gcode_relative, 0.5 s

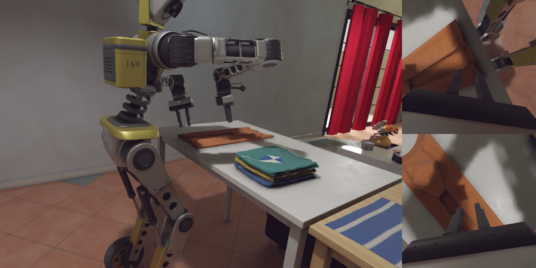R 407 -62 876, 25 -10 -96, -48 -87 -4, 27. L 243 65 834, 7 -34 -94, -70 65 -29, 29. Base. Camera -388 -944 1130, 56 78 -28, 82 -57 6

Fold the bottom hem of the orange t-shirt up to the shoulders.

T1 G91 G1 X-68.8 Y-22.7 Z-13.4 A8.2 B4.6 C-17.9 S30.3
T2 G91 G1 X-1.1 Y13.7 Z-11.0 A0.6 B4.4 C17.6 S29.5
